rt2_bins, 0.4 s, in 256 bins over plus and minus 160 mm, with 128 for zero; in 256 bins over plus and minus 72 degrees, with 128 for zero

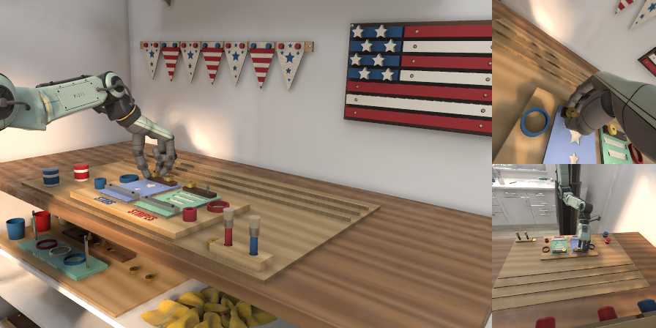R 505 326 63, 3 1 -100, 98 21 3, 21, tips 19 34 149, 31 73 151, 8 76 150, -13 49 80. Base. Camera 192 -825 380, 45 86 -24, 89 -45 2

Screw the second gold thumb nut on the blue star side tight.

0 128 128 128 128 128 114 249 130 142 124 127 123 125 128 121 125 128 128 125 128 128 128
